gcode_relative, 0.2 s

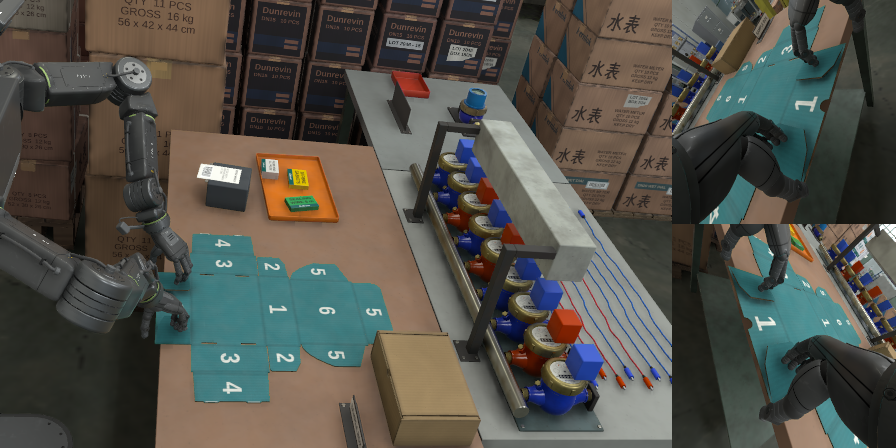R 432 -81 866, -5 -9 -99, 81 58 -10, 60, tips 13 3 105, 17 76 105, 3 76 105, -11 76 102, -23 77 91. L 438 107 868, -7 11 -99, -84 54 12, 59, tips 13 -3 104, 17 -73 106, 3 -76 105, -11 -76 103, -23 -76 91. Base. Camera 424 -1370 2053, 21 81 -55, 97 -14 18

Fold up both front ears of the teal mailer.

T1 G91 G1 X1.8 Y1.3 Z33.9 A0.0 B0.0 C-0.3 S61.9
T2 G91 G1 X1.4 Y0.0 Z34.7 A0.0 B0.0 C0.0 S62.1
T2 M100 (index) 0.6 -1.1 -0.6
